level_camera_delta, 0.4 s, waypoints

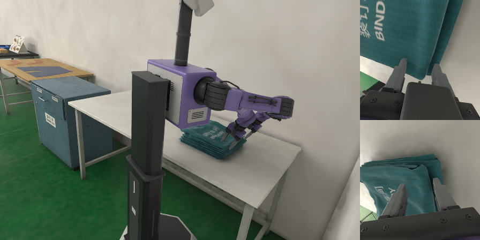R 446 595 1302, -38 87 32, 67 50 -56, 52. L 322 595 1157, -28 93 24, 71 37 -60, 52. Base. Camera 696, 3 38 92, 100 -9 0

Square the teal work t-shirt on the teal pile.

R508445497497500496500 L503445491500500499500 B500500500
